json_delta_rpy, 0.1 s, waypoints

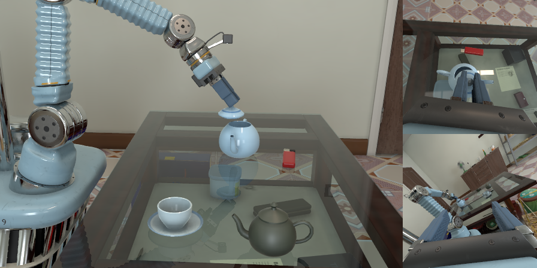R 395 -110 305, -10 99 -7, 91 7 -42, 94. L 9 652 153, 12 63 -76, 98 -20 -1, 15. Camera 1102 623 419, -95 -5 -31, -5 100 1

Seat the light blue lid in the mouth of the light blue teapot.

{"right": {"position": {"x": -0.2, "y": 0.1, "z": 0.2}}, "left": {"position": {"x": -6.0, "y": 20.1, "z": -8.7}, "rotation": {"roll": -0.4, "pitch": 0.0, "yaw": -0.3}, "grip": 0.00}}
